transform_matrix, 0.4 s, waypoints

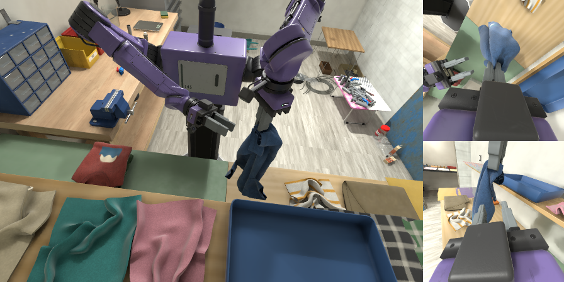R 440 119 1198, 51 86 -3, 82 -47 34, 36. L 482 207 1274, 0 0 -100, 87 50 0, 5. Base. Camera 913 91 1686, -65 -2 -76, -11 99 6
right matrix: -0.281 0.815 0.506 0.440 0.194 -0.468 0.862 0.119 0.940 0.341 -0.027 1.198; gripper: 0.036
left matrix: -0.495 0.869 0.000 0.482 0.869 0.495 -0.001 0.207 -0.001 0.000 -1.000 1.274; gripper: 0.005
base: 0.000 0.000 0.000

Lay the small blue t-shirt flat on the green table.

right matrix: -0.281 0.816 0.506 0.489 0.194 -0.468 0.862 0.165 0.940 0.340 -0.027 1.196; gripper: 0.032
left matrix: -0.496 0.868 -0.001 0.483 0.868 0.496 -0.001 0.207 -0.001 -0.001 -1.000 1.274; gripper: 0.004
